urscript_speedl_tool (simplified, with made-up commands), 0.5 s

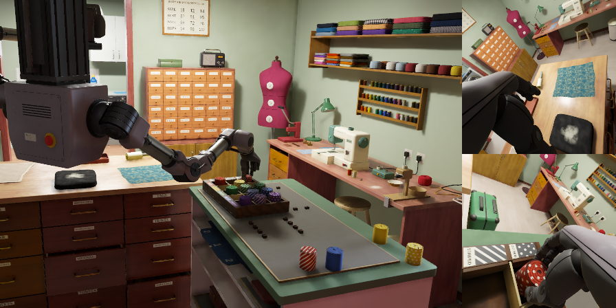R 89 571 1880, -1 100 0, 37 0 93, 37, tips 14 20 124, 23 72 125, 5 72 125, -12 43 56, -28 40 51. L -765 167 1978, 0 100 0, -42 0 -91, 96, tips 15 12 123, 26 -105 124, 5 -106 125, -16 -106 122, -40 -102 103. Base. Camera 1545, 1 24 97, 100 -3 0

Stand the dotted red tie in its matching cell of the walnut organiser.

right: speedl(in_tool([-0.001, -0.001, -0.003, 0.00, 0.00, 0.00]), a=5)
right: rq_move(138)
right: set_thumb([-0.001, -0.015, 0.000])
right: set_index([0.000, 0.013, 0.000])
right: set_middle([0.000, 0.013, 0.000])
right: set_ring([0.000, 0.000, 0.000])
right: set_little([0.000, 0.000, 0.000])
left: speedl(in_tool([0.000, 0.000, 0.000, 0.00, 0.00, 0.00]), a=5)
left: rq_move(0)
left: set_thumb([0.000, 0.000, 0.000])
left: set_index([0.000, 0.000, 0.000])
left: set_middle([0.000, 0.000, 0.000])
left: set_ring([0.000, 0.000, 0.000])
left: set_little([0.000, 0.000, 0.000])
set_base([0.000, 0.000, 0.000])
